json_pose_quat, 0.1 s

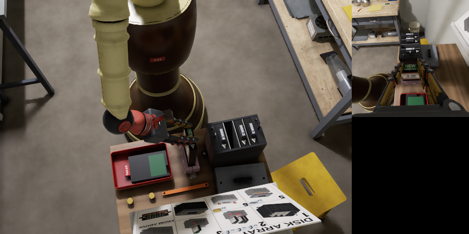R 570 59 255, -4 70 -71, 100 5 -1, 43. Base. Camera 978 -26 1260, -42 5 -90, 15 99 -2
{"arm": {"position": [0.570, 0.059, 0.255], "rotation": [0.280, -0.638, -0.668, -0.260], "gripper": 0.043}, "base": [0.000, 0.000, 0.000]}

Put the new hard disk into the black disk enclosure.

{"arm": {"position": [0.570, 0.072, 0.310], "rotation": [0.282, -0.636, -0.669, -0.262], "gripper": 0.021}}
